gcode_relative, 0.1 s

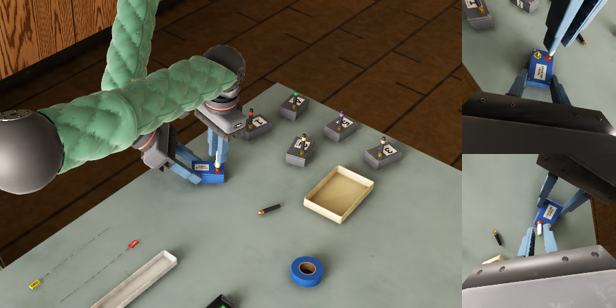R 800 -147 875, 0 0 -100, -59 80 0, 18. L 754 -134 819, 77 -1 -64, -1 -100 0, 44. Camera 749 -1383 1879, 5 77 -63, 100 -2 5

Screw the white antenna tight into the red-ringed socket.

T1 G91 G1 X0.0 Y-0.1 Z0.0 A0.1 B-0.2 C11.5 S18.1
T2 G91 G1 X0.0 Y0.0 Z0.0 A0.0 B0.0 C0.0 S34.3
